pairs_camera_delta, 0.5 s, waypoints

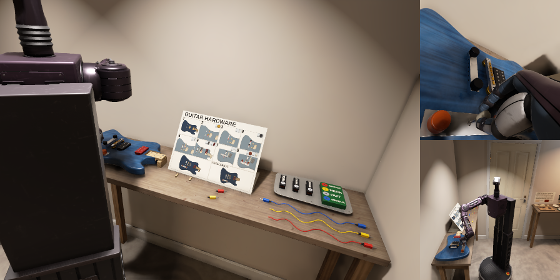R -558 15 1147, -7 89 44, 76 -24 60, 6, tips 13 28 105, 20 47 106, 6 47 106, -9 35 48, -18 35 44. Base. Camera 657, 7 -90 -44

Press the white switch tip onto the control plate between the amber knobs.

position x=+0 y=+12 z=+6 rotation rx=+0.0 ry=+0.0 rz=+0.1 grip=-6 thumb thumb_x=+1 thumb_y=+8 thumb_z=-2 index index_x=-1 index_y=-5 index_z=-2 middle middle_x=+0 middle_y=-3 middle_z=-1 ring ring_x=+0 ring_y=+0 ring_z=+0 little little_x=+0 little_y=+0 little_z=+0 | base forward=+0 left=+0 turn_left=+0.0
